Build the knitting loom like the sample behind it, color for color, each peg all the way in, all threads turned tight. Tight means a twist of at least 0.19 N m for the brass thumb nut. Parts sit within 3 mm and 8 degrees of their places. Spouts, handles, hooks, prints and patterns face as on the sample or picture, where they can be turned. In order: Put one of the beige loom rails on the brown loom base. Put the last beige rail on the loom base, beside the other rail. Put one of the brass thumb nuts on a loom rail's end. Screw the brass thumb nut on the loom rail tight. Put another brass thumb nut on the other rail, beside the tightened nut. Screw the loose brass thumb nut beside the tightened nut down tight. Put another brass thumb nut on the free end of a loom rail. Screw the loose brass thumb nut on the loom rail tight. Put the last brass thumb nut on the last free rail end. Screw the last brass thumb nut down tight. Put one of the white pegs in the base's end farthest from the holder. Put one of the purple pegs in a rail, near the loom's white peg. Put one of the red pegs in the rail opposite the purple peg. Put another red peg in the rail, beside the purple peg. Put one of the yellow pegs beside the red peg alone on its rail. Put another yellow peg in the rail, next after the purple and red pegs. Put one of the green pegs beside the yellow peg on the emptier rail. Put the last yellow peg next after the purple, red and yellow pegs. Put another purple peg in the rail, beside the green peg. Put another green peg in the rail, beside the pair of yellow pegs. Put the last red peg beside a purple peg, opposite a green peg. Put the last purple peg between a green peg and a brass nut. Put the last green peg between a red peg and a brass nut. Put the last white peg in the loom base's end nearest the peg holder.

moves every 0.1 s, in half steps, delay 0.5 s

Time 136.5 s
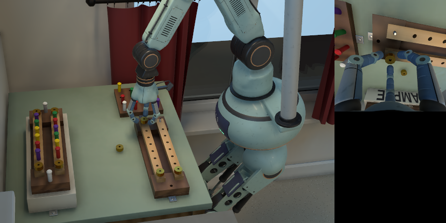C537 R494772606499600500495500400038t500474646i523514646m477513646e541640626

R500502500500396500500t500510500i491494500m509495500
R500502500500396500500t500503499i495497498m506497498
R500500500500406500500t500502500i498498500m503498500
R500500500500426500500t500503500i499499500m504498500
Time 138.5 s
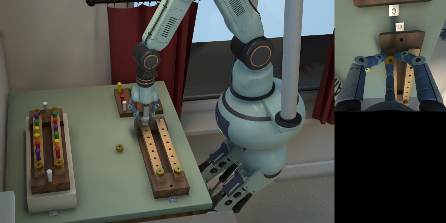C537 R494773606499600500589500454019t500483645i516509645m486508646e540640626

R502498500500604500500
R502498500500604500500
R502498498498604500500
R502498498498604500500
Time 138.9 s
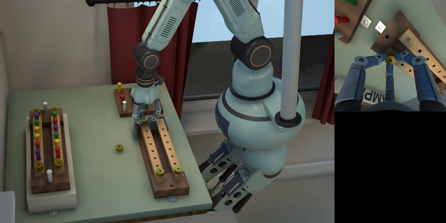C537 R494773606499600500530500405019t500483646i516509645m486507646e540640626

R502498498500604500500
R502498498500604500500
R500498498500606500500
R500498496500604500500
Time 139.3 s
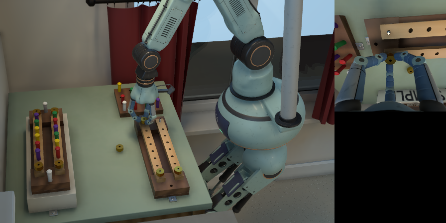C537 R494773606499600501463500407019t500483645i516509645m486507646e540640626

R500498496498602502500
R500498496498602502500
R500498496500604500500i481488488m523490486
R498498498500606500500
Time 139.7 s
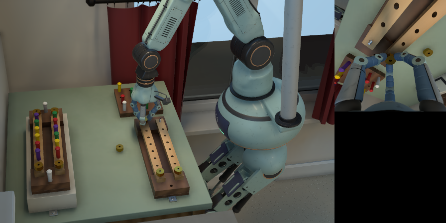C537 R494773606499600500405500469018t500483645i516509645m485507646e540640626

R498498498498604502500
R498498498498604502500
R498498498500604500500
R498498498500606500500
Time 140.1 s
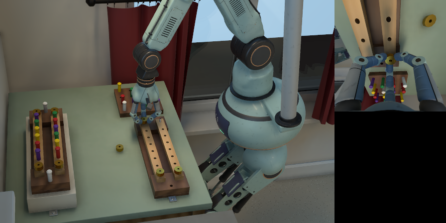C537 R495773606499600500410499544018t500483645i516509645m485507646e540640626

R498498498500604502500
R498498498500604502500
R496498500500604500500
R498498500498592500500t500508496i489494494m511494494
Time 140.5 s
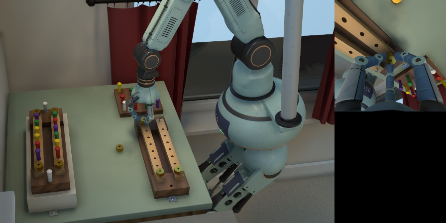C537 R495773606499600500458500591018t500483645i516509645m486507646e540640626

R498498500500574502500t500501500i499500500m501500500
R498498502500550502500t500498500i502501500m498501500
Rt500496500i503502500m497502500
R500498500500492500500t500493500i506503500m493504500
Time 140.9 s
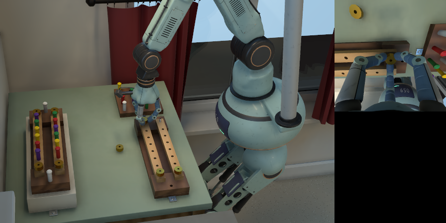C537 R495773606499600500534500594018t500483645i516509645m486508646e540640626

R500498500500468500500t500493501m492505500
R500500500500442500500i503502501m495503500
R500500500500418500500
R500500500502402500500i501501501
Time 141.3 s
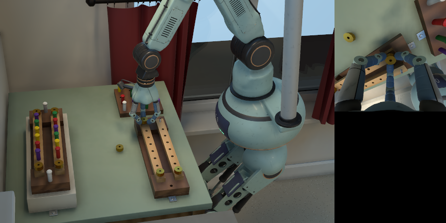C537 R494773606499600500579501561023t500481646i518510646m483509646e540640626

R500498500502398500500
R500498500500396498500
R500500500500398498500
R500500500500396500500
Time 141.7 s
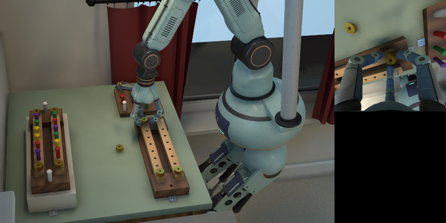C537 R494773606499600500557501582037t500474647i523513646m477513646e541640626

R500500500500394500500
R500500500500396500500
R500500500500398500500
R500500500500396500500
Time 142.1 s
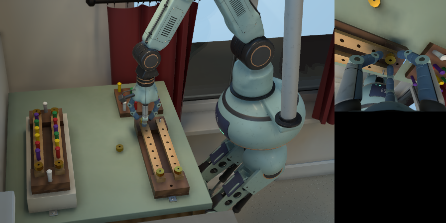C537 R494773606500600500485500599038t500473647i523513647m477513646e541640626

R500500500500396500500
R500500500502396500500
R500500500502396500500
R500500500500396500500
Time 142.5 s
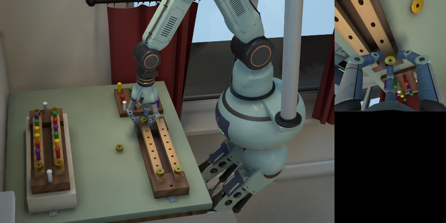C537 R494773606499600500419499559038t500473647i523513647m477513646e541640626

R500500500500398498500
R500500500502398498500
R500500500500396500500
R500500500500396500500
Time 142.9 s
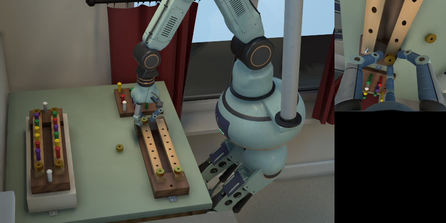C537 R494773606499600500401499486038t500473647i523513647m477513646e541640626

R500500500500396500500
R500500500500396500500
R500502500500396500500
R500502500502398500500
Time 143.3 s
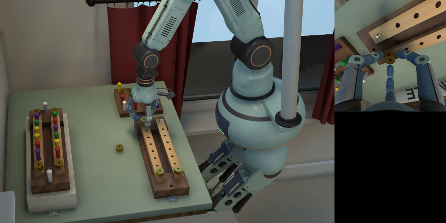C537 R494773606500600500432500427038t500473647i523513647m477513646e541640626

R500500500502398500500
R500500500500398500500
R500500500500396500500
R500502500500398500500t500511500i490495500m510495500
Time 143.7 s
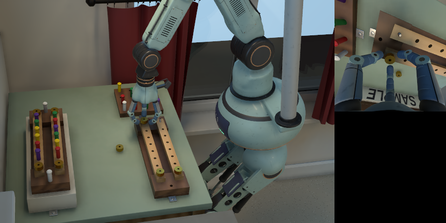C537 R494773606499600500512500401038t500473647i523513647m477513646e541640626

R500502500500396500500t500505498i494497498m505497498
R500500500500408500500t500504500i496498500m503499500
R500500500500426500500i496498500m504498500
R500500500500452500500t500499501i497498501m502499501
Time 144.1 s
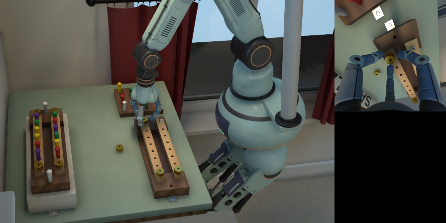C537 R494773606499600500578501437038t500473647i523513647m477513646e540640626

R500500500500478500500i499499500m503498501
Rt500506497i493495496m505497497
Rt500514494i484490491m514492492
Rt500519491i477486485m522487486
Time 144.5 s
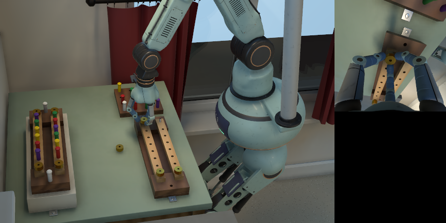C537 R494773606499600500600501504026t500479646i518510646m482511646e540640626

R498500500500512500500i477486485m522487486
R498498500500532500500m521487486
R500498500500558500500i478485485
R500500500500582500500
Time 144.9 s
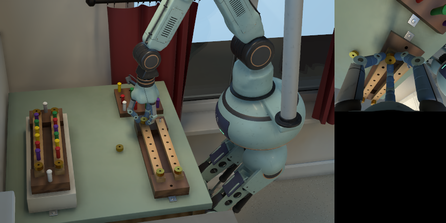C537 R494773606499600500598501519021t500481646i516510647m484509646e540640626

R500500500500594500500t500514493i481487488m517489489
R500498500500600500500t500515493i480487487m518488488
R500498500500600500500t500517492i478486485m520487487
R500500500500600500500t500517491
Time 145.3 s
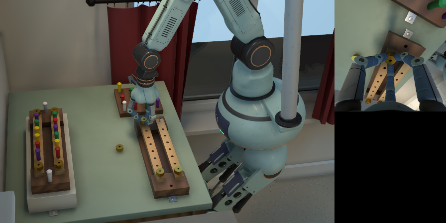C537 R494773606499600500600501503019t500483645i515510646m486509646e540640626

R500500500500600500500
R500498500500602500500
R500498500500600500500
R500500500498600500500
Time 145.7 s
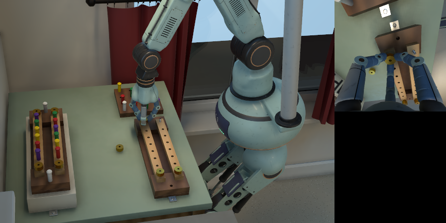C537 R494773606499600500578501437019t500483646i515510646m486509646e540640626

R500498500498602502500
R500498500500602500500
R500500500500600500500
R500498500500600500500
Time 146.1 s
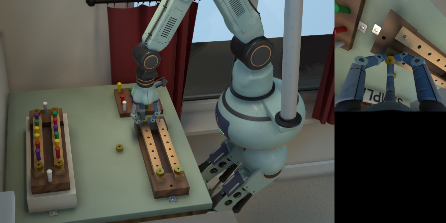C537 R494773606500600501515501401019t500483646i514510646m486509646e540640626

R502498498500600500500
R500500498500600500500
R500498500498592502500t500509496i489492494m511493494
R500498498498572502500t500501500i501500500m501500500
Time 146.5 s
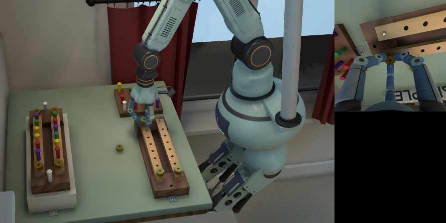C537 R494773606499600500451500413019t500483646i514510646m486509646e540640626

R500498498500546500500t500498500i502501500m498501500
R500500498500520500500t500496500i504502500m497502500
R500500498500494500500t500493500i507504500m494503500
R502498500500470500500t500492500i507503500m493504500
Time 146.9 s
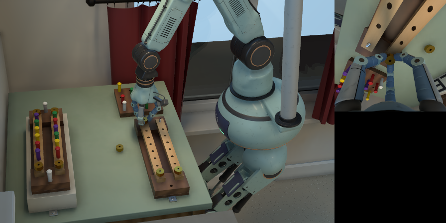C537 R494773606500600501405500470019t500483646i514510646m485509646e540640625

R500498502500442500500t500495500m495502500
R500500502500414500500m498501500
R500500500500396500500
R500498500502394500500
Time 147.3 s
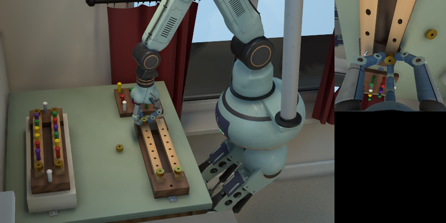C537 R494773606499600500400499506026t500479646i517511646m482511646e540640626

R500498500502394500500
R500500500500392500500
R500502500500392500500
R500502500500392500500
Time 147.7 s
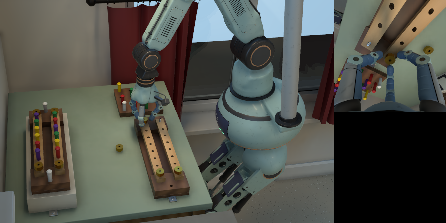C537 R494773606499600500410499457038t500473646i523514646m477513646e540640626

R500502500502394500500
R500500500502394500500
R500500500500392500500t500511500i491494500m509494500
R500500500500392500500
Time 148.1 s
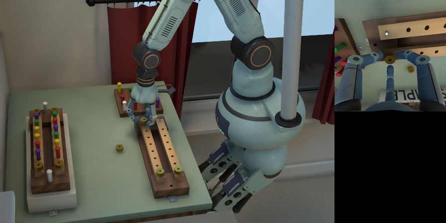C537 R494773606499600500469500405038t500473646i523514646m477514646e541640626

R500500500502404500500t500501500i498499500m502499500
R500500500502424500500t500506497i490494495m510494495
R500500500500452500500t500514493i482489489m518490489
R500500500500478500500t500519491i477486486m523487486
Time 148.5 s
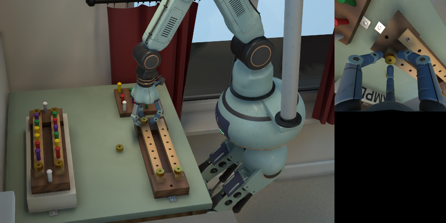C537 R494773606499600500547501412038t500473646i523514646m477513646e540640626

Rt500512495i485490492m516492492
Ri486491492
hold
R500500500500512500500t500515493i481488489m520490489
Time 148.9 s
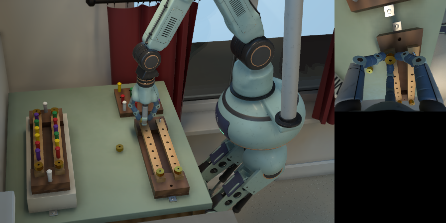C537 R494773606499600500590501457021t500481645i516510646m484508645e540640626

R500500500500532500500t500516492i480488488m521490488
R500502500500560500500
R500502500500588500500
R500502500498606500500
R500502500498610500500t500518491i476489485m522486485
